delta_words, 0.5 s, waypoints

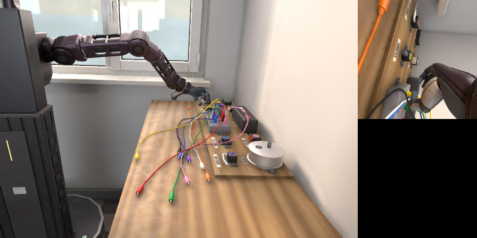R 151 345 1116, 59 61 -53, 72 -10 69, 12, tips 15 22 90, 14 56 92, 6 37 62, -8 34 56, -18 33 50. Base. Camera 420, 1 36 93, 100 -3 0

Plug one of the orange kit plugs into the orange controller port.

R left 38 down 7 away 53 tipaway 34 cw 15 tipleft 17 close 1t500500500i500500500m500500499r500500500l500500500 B500500500
